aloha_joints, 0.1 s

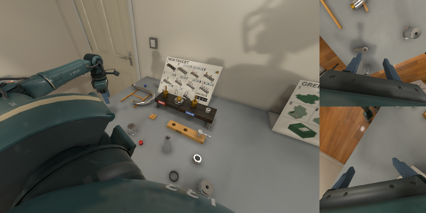R joints 138 55 -112 95 -62 106 -117, 418 -308 394, 0 1 -100, 42 91 1, 110. L joints 101 113 -97 91 -94 93 -47, 220 652 157, 0 0 -100, -43 -90 0, 62. Torso joints 455. Base. Head 47 40. Camera 87 62 533, 52 56 -64, 73 -68 0
[1.760, 1.975, -1.686, 1.590, -1.640, 1.628, -0.829, 0.56, 2.416, 0.964, -1.958, 1.658, -1.075, 1.850, -2.037, 1.00, 0.455, 0.000, 0.000, 0.000, 0.823, 0.700]

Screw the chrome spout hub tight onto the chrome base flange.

[1.731, 2.076, -1.665, 1.559, -1.645, 1.612, -0.717, 0.56, 2.416, 0.965, -1.959, 1.658, -1.075, 1.850, -2.036, 1.00, 0.455, 0.000, 0.000, 0.000, 0.821, 0.699]
